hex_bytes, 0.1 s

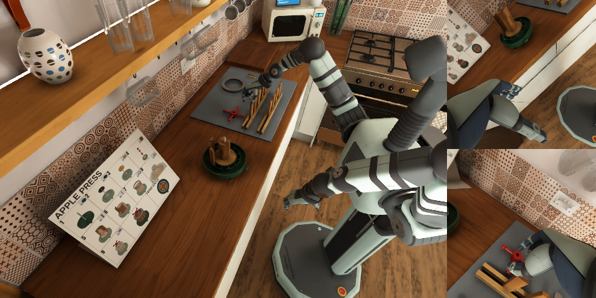R 116 782 1011, -17 94 -29, -90 -3 43, 16, tips 12 19 104, 13 59 106, 5 36 62, -8 34 55. L 269 781 428, 40 92 -2, 84 -37 -40, 81, tips 13 10 103, 18 -89 104, 3 -89 105, -11 -90 102. Base. Camera 941, -1 75 66, 100 1 0

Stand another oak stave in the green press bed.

78E7ED81D811804800CE0800800800800800800800800800800800800800800800800800800000800800800800800800800800800800800800800800800
